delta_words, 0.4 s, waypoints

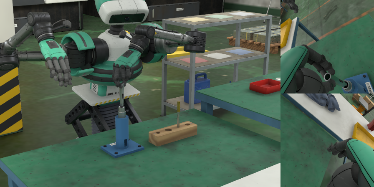R -280 433 1564, 0 100 0, 61 0 -79, 96, tips 15 -12 123, 21 106 124, 4 106 125, -13 107 122, -28 104 102. L -74 500 1730, -5 100 1, 67 3 74, 8, tips 15 -34 124, 24 -56 126, 5 -59 125, -10 -42 56, -22 -42 51. Camera 1534, 0 30 95, 100 0 0

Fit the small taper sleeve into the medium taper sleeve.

R right 0 L down 8 tipaway 0 close 8t501488496i499507497m500506497r499501501l500500500
